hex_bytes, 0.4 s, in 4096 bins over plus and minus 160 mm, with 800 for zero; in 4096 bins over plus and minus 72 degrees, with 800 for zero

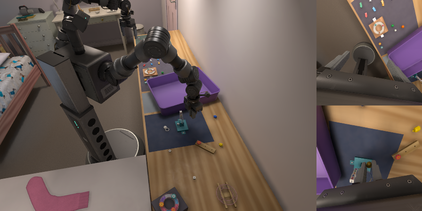R 133 813 755, 0 100 0, 50 0 -86, 16. L -255 557 1347, 0 100 0, 81 0 -59, 110. Base. Camera 926, -6 69 72, 100 8 0

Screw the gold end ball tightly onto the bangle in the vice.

7897286EB7FF7FF41FEA0800800800800800800000800800800
